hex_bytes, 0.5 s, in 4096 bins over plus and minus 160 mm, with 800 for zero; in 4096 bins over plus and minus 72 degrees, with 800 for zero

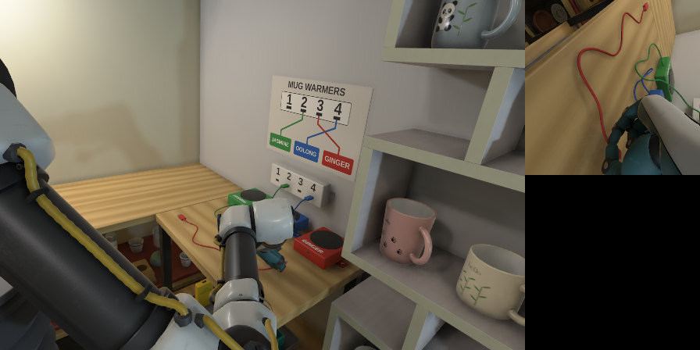R 68 448 585, 50 85 19, -56 15 82, 0, tips 17 40 107, 19 52 109, 6 45 63, -10 43 56, -22 42 51. Base. Camera 472, 3 35 94, 100 -8 0

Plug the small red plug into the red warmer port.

5BF83B9737F47FA7E0FF38007F380D7FF80E80E800800800800800800800800800800800800
